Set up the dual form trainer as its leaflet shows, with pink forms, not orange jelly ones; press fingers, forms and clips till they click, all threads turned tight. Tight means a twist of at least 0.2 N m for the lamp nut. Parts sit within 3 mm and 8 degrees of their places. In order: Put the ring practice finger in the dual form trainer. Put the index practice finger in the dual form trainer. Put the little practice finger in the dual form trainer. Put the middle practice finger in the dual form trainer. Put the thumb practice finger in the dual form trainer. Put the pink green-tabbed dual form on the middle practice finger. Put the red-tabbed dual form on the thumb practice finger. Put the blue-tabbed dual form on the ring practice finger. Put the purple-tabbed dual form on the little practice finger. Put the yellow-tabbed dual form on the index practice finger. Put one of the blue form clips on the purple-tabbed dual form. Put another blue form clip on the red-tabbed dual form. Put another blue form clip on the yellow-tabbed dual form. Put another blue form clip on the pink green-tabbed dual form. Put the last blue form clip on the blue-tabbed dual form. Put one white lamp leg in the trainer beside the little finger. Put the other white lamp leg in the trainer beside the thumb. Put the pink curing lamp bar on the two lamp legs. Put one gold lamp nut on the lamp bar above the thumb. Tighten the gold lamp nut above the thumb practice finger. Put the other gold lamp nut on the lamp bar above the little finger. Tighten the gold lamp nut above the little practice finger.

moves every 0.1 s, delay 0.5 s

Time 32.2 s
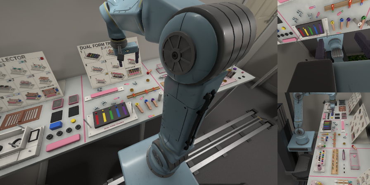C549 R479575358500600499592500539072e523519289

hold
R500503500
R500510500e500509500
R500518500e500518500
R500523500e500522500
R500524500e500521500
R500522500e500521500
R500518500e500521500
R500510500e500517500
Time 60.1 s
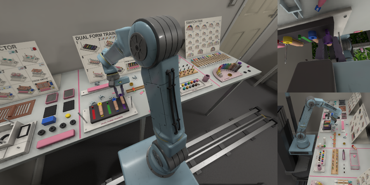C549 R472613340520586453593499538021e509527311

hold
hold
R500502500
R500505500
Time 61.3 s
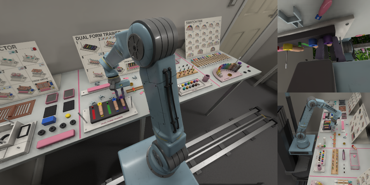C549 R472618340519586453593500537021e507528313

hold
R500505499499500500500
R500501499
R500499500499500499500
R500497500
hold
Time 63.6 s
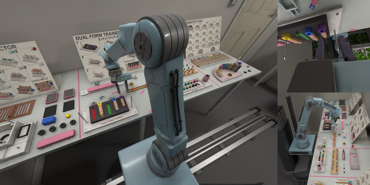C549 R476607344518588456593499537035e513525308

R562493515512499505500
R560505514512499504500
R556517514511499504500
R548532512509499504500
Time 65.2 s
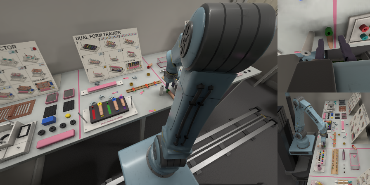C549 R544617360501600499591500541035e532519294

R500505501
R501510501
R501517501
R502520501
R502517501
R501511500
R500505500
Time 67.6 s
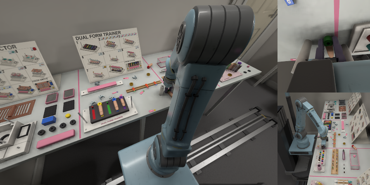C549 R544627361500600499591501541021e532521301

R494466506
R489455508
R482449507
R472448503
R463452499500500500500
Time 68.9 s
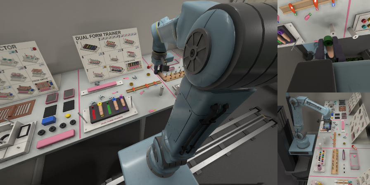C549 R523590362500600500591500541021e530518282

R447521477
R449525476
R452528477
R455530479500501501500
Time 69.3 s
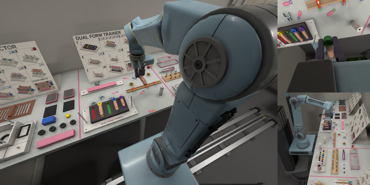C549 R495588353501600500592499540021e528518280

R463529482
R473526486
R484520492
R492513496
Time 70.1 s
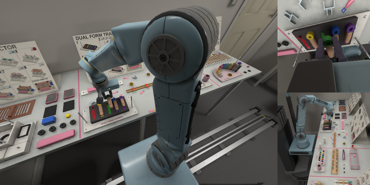C549 R455610334501600499592500538021e515520293

hold
hold
hold
R500503500500501500500
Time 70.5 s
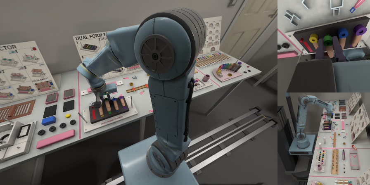C549 R453614333500600499592500538021e513521295

R500506500
R500506501500501500500
R500505501
R500505500
R500504500
R500504500
hold
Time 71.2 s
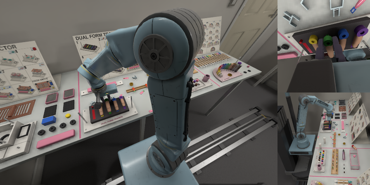C549 R453615333500600499593500537021e512521295

hold
R500502500
R500505500
R500508500
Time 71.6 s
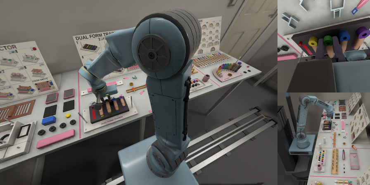C549 R453617333500600499593500537021e512522296

R500509500
R500511500500500501500
R500514500
hold
hold
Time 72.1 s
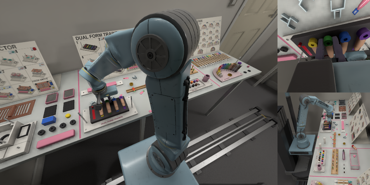C549 R453619333500600499593500537021e511522297

hold
R500506500
R500502500499500500500
R500500500499500499500
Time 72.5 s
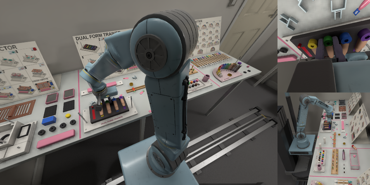C549 R453620333500600500593500537021e510522297

R500498500
hold
R500497500
hold
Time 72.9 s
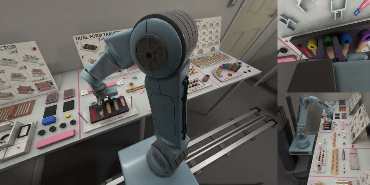C549 R453620333500600500593500537021e511522297

hold
R500497500500500500510
R500497500500500500506
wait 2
R500498500
R499493500
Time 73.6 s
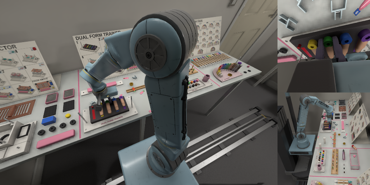C549 R453620333500600500593500537021e511522297

R500486501
R504482504500501499500
R511482514499505499508
R520485526498508500500
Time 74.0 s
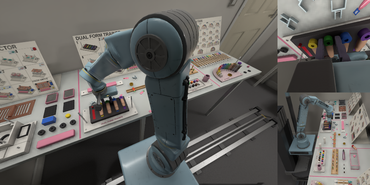C549 R453619333500600500593500537027e511522297

R528489537498511500500
R534492544498514499500
R537494549498516499500
R538496550497516500500
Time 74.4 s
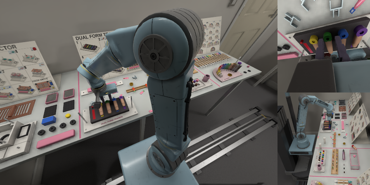C549 R453614334501600500593499536027e513521295

R538498551497515500500
R538499552498515500500
R537500551498515500500
R537501551497516500500
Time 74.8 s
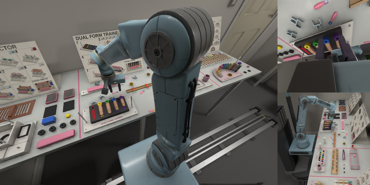C549 R465608349501600497598499520035e516521297

R536502552497516500500
R536503552498515500500
R535505553498515501500
R534506553498515501500
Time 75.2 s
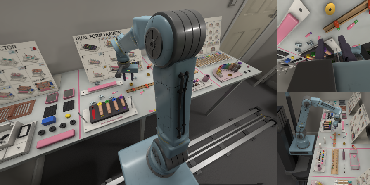C549 R481607371500600492600500497035e517524308

R533508553498515501500
R531509553498514501500
R526511550499513501500
R518513543499510501500
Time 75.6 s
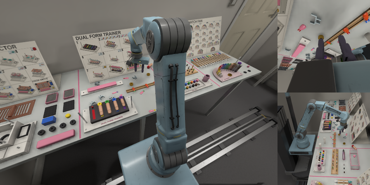C549 R496608391498599488597499476035e519531324

R510512532500507501500
R503511520
R499506510500501500500
hold
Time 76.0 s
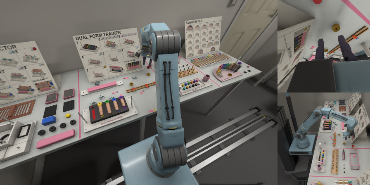C549 R512611417493599485588499453035e523545344

hold
hold
hold
hold
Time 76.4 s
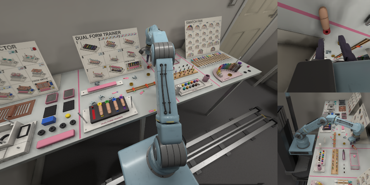C549 R517616432491598485582499443035e525559357

hold
hold
R500505499
R499511498
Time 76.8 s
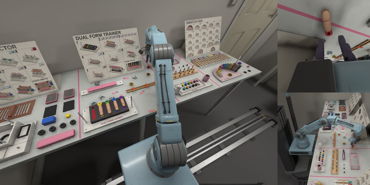C549 R517617433491598485582499443035e525561358

R499517497
R499521496e504497498
R499517496e504497498
R500510498e501499499
R500505499
hold
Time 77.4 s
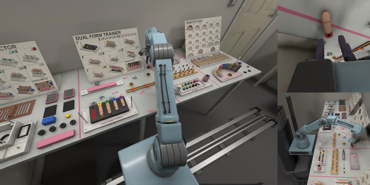C549 R517620432491598485582499443035e525561358

hold
R500499500500500500479
hold
R500500500
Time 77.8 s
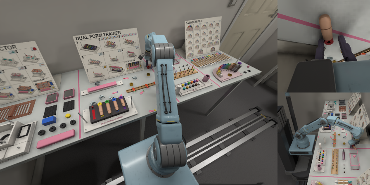C549 R517627431491598485582499443035e526560358

hold
hold
hold
R500500500500500500490
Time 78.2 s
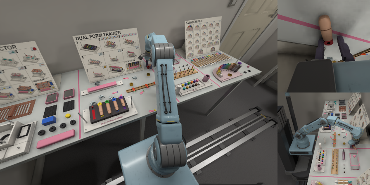C549 R517627431491598485582499443027e526560358

hold
hold
hold
hold
R500494500
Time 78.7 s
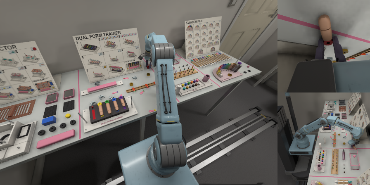C549 R517627431491598485582499443021e526560358

R499486500
R498474497500497500500
R495464493500492500500
R488455483500481500500
R481454473500470500500
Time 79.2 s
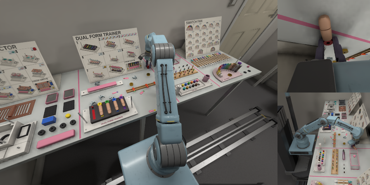C549 R517627431491598485582499443021e526560358

R475460465500461500500
R473471461500456500500
R471481459499454500500
R472486459499454500500
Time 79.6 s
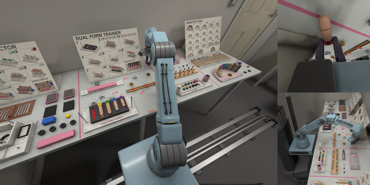C549 R516616429492598485585499447021e525557355

R471491460500454500500
R471493460500454500500
R471497461500454500500
R471499461500454500500
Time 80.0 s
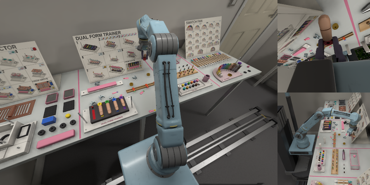C549 R505599415500598483600500500021e521544343

R471500461500453500500
R470502461500453500500
R470504461500454500500
R470505460500454500500
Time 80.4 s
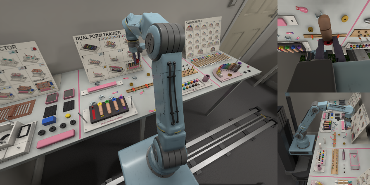C549 R495595399510598486581500558021e519534329

R470507460500454500500
R470508461500454500500
R469509461500454500500
R469510461500454500500
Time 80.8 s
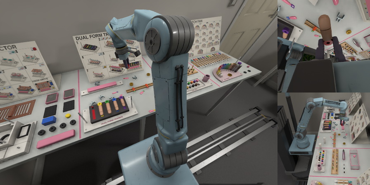C549 R480595380517598497514501599021e517527316

R469512461499455500500
R468514460499454500500
R469516461500455500500e499500497
R470517461500456501500
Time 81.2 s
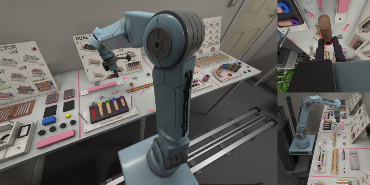C549 R467597363515598509447501585021e517523305

R473518466499461501500
R478518472499468500500
R486515483499480500500
R493511491500489500500
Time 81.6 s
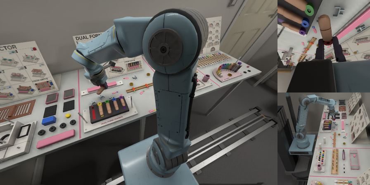C549 R453603345506598516404501530021e516522299

R497507497
hold
hold
hold
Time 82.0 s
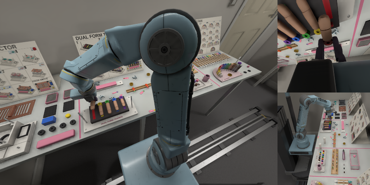C549 R442610330496599516404501471021e514522300

hold
hold
hold
R500503500499499501500
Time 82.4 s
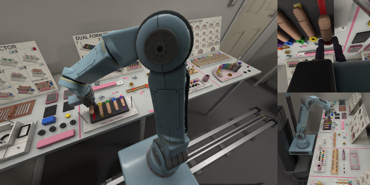C549 R440613327494599516408501462021e512523302

R500505500499498501500
R500506500
R500505499
R500505500
R500504500
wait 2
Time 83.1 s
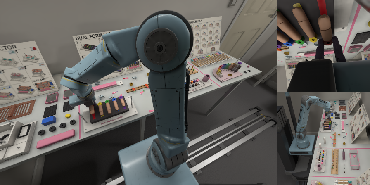C549 R440614327493599515408499461021e513523303

hold
R500503500
R500506500
R500508501500500499500
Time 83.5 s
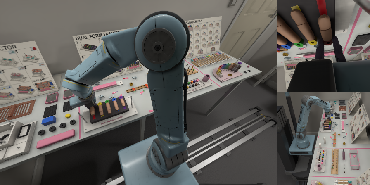C549 R439617327493599515408499460021e512524304

R500508501
R500511501500500499500
R500513502500500498500
hold
hold
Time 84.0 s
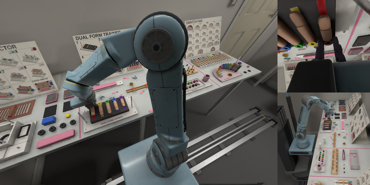C549 R440618327493599515408499460021e511524305

hold
R500506501500500499500
R500502501500500500500
R500500500
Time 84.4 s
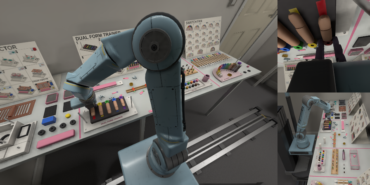C549 R439619328493599515408500460021e510524306

R500498500
hold
R500497500
hold
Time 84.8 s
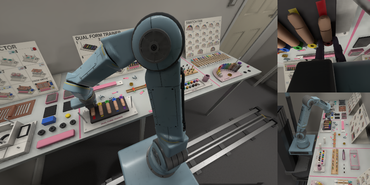C549 R439619327494599515408500460021e510524306

hold
R500497500500500500510
R500497500500500500506
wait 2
R501498500
R502493500
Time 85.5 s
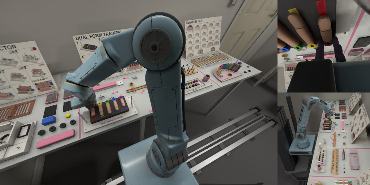C549 R439619327494599515408500460021e511524305

R504487500500501500495
R506482501499502500500
R515481505499507500500
R528485511498514499500
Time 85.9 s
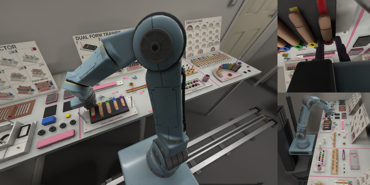C549 R439618327494599515408500460027e511524305

R540490517497520499500
R549495523496524499500
R554498525496527500500
R556501526496528500500
